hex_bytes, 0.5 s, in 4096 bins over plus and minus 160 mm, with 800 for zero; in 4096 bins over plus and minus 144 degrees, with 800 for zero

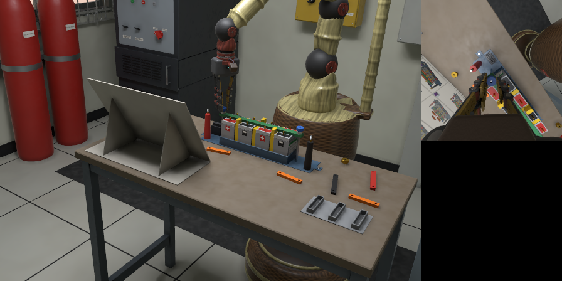R 62 567 1542, 0 100 1, 93 0 35, 22. Base. Camera 713, 1 42 91, 100 -2 0

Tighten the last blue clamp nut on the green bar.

8068017F6800800800BC0800800800
